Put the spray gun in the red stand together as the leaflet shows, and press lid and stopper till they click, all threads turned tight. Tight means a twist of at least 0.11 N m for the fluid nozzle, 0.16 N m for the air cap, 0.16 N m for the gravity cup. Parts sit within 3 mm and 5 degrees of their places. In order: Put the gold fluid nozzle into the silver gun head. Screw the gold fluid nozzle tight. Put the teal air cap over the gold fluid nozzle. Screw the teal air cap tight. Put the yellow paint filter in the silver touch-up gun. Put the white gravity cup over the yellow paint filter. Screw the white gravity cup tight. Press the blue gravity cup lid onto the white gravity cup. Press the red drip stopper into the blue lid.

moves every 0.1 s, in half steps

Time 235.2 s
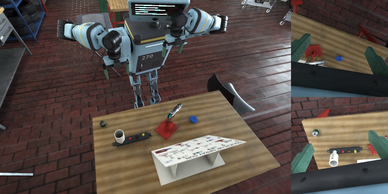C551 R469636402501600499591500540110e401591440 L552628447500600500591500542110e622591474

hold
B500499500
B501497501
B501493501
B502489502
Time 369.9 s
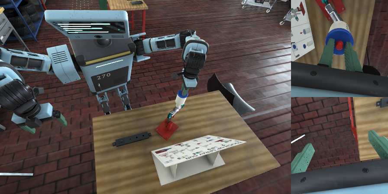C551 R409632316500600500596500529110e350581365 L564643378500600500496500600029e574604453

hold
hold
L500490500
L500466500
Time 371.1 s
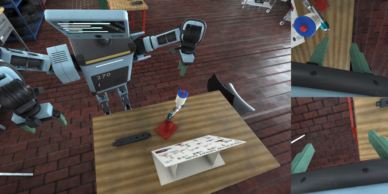C551 R409632316500600500596500529110e350580365 L560625402500600500496500600044e575601471

hold
hold
hold
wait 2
L498500501
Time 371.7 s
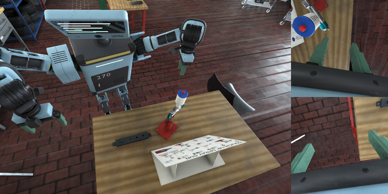C551 R409632316500600500596500529110e350580365 L560625402500600500496500600044e576601471

hold
hold
hold
hold
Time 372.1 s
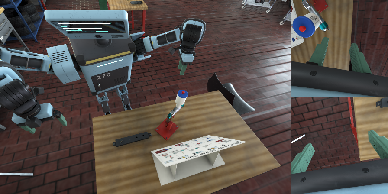C551 R409632316500600500596500529110e350580365 L560625402500600500496500600044e576601471

hold
hold
hold
hold
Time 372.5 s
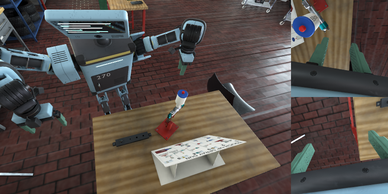C551 R409632316500600500596500529110e350580365 L560625402500600500496500600044e576601471

done
